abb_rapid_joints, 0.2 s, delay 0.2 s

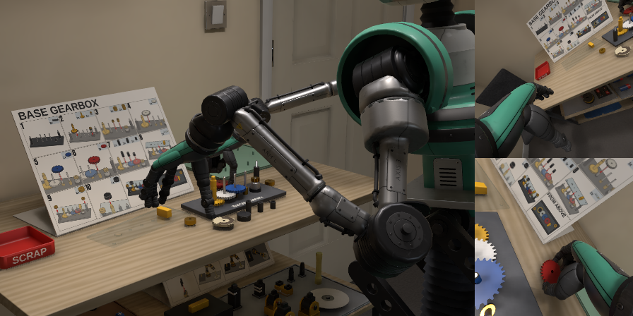R joints 81 26 -94 70 58 -42 36, 639 -56 18, -1 1 -100, 92 38 -1, 28, tips 16 16 124, 15 75 125, 6 43 72, -10 40 63, -21 39 57. L joints -21 33 58 134 63 -91 -8, 315 456 174, 0 0 -100, -100 0 0, 96, tips 15 12 123, 21 -106 124, 4 -106 125, -13 -107 122, -28 -104 102. Torso joints 232. Base. Camera -413 1284 580, 57 -77 -28, -80 -59 0
T_ROB_R: MoveAbsJ [80.9,25.6,-93.7,70.4,57.8,-42.2,36.2], vmax, fine, tool0;
T_ROB_R: g_MoveTo 28.4;
T_ROB_R: Set_thumb [15.6,15.8,124.3];
T_ROB_R: Set_index [15.2,74.8,125.1];
T_ROB_R: Set_middle [6.4,43.4,71.6];
T_ROB_R: Set_ring [-10.0,39.6,63.2];
T_ROB_R: Set_little [-20.8,38.9,57.1];
T_ROB_L: MoveAbsJ [-21.4,33.0,58.3,134.2,63.5,-91.3,-7.6], vmax, fine, tool0;
T_ROB_L: g_MoveTo 96.0;
T_ROB_L: Set_thumb [15.0,12.0,123.1];
T_ROB_L: Set_index [21.1,-105.7,124.2];
T_ROB_L: Set_middle [4.0,-106.2,125.3];
T_ROB_L: Set_ring [-12.6,-106.9,121.5];
T_ROB_L: Set_little [-28.2,-104.4,102.2];
Set_torso [232.0];
Set_base [0.0,0.0,0.0];

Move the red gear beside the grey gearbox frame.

T_ROB_R: MoveAbsJ [85.0,31.4,-93.1,86.8,52.4,-51.9,49.0], vmax, fine, tool0;
T_ROB_R: g_MoveTo 13.4;
T_ROB_R: Set_thumb [16.4,34.6,121.3];
T_ROB_R: Set_index [16.9,56.9,122.1];
T_ROB_R: Set_middle [6.4,43.5,66.6];
T_ROB_R: Set_ring [-9.8,40.5,58.3];
T_ROB_R: Set_little [-20.6,39.0,53.2];
T_ROB_L: MoveAbsJ [-21.4,33.0,58.4,134.2,63.5,-91.3,-7.6], vmax, fine, tool0;
Set_base [0.2,-0.1,0.0];
